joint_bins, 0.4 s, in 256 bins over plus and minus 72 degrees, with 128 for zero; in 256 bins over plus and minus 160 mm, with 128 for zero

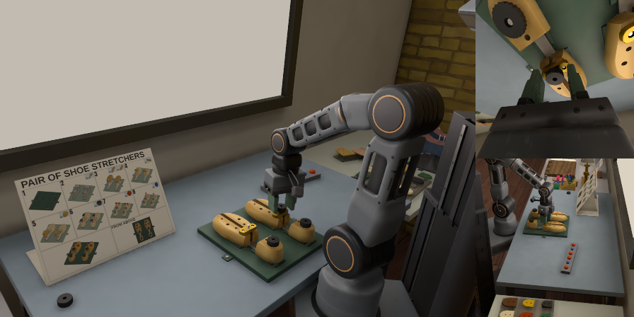R joints 55 -13 137 0 56 -170, 212 -216 81, 0 0 -100, 90 43 0, 41. Torso joints 327. Base. Camera 306 690 600, 3 -92 -40, -100 -6 5

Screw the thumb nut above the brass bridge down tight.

128 128 128 128 128 128 47 128 128 128 128
